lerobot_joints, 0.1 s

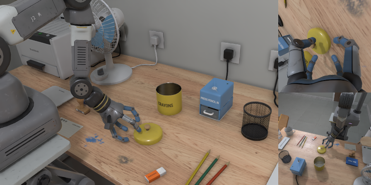R joints 3 67 128 -148 47 59, 339 -105 45, 40 -41 -82, 10 91 -41, 63, tips 0 -38 123, 38 0 123, 0 38 123, -38 0 123. Torso joints 288. Camera -177 -645 628, 63 59 -51, 63 -77 -11
{"j1.pos": 3.0, "j2.pos": 67.5, "j3.pos": 127.8, "j4.pos": -147.9, "j5.pos": 47.1, "j6.pos": 58.9, "grip.pos": 50, "thumb_x.pos": 0.0, "thumb_y.pos": -38.2, "thumb_z.pos": 123.2, "index_x.pos": 38.0, "index_y.pos": 0.0, "index_z.pos": 123.3, "middle_x.pos": 0.0, "middle_y.pos": 37.9, "middle_z.pos": 123.3, "ring_x.pos": -38.4, "ring_y.pos": 0.0, "ring_z.pos": 123.2, "t1.pos": 288.3}

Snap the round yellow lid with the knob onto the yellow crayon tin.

{"j1.pos": 2.6, "j2.pos": 66.8, "j3.pos": 127.5, "j4.pos": -145.9, "j5.pos": 45.7, "j6.pos": 56.9, "grip.pos": 45, "thumb_x.pos": 0.0, "thumb_y.pos": -33.2, "thumb_z.pos": 123.2, "index_x.pos": 33.0, "index_y.pos": 0.0, "index_z.pos": 123.3, "middle_x.pos": 0.0, "middle_y.pos": 32.9, "middle_z.pos": 123.3, "ring_x.pos": -33.4, "ring_y.pos": 0.0, "ring_z.pos": 123.2, "t1.pos": 288.3}
